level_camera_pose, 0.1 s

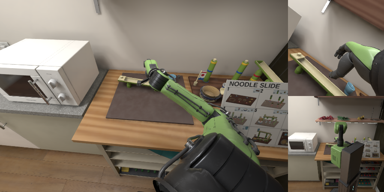R 17 398 601, -11 79 61, -8 -62 78, 61, tips 15 8 124, 24 85 125, 6 84 125, -10 40 66. Base. Head -40 45. Camera 574, 0 70 71, 100 0 0
R504599400489579561492438578061t500500500i500500500m500500500r500500500 B500500500 E500500

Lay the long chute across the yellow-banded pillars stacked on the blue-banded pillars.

R505603402494584553501447584061m500501500r500500499
